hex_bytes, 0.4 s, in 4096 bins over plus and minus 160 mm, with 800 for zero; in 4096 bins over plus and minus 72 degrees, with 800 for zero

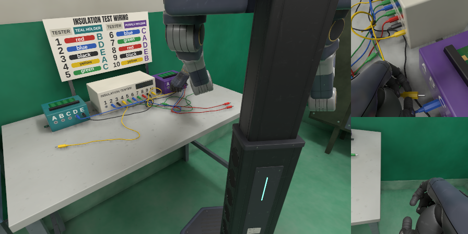R 553 378 1074, -40 91 -6, -14 0 99, 12, tips 17 28 106, 17 66 108, 6 43 74, -10 40 66, -21 39 59. L -9 499 1206, -3 88 48, 77 -29 57, 0, tips 13 -35 106, 19 -56 108, 7 -46 62, -10 -43 56, -22 -42 51. Base. Camera 532, -2 50 87, 100 3 0

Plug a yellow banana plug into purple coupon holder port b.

800800800800800800DFC8008008008008008008008008008008008008008008007FD804802800800800FFF800800800800800800800800800800800800800800800800800800
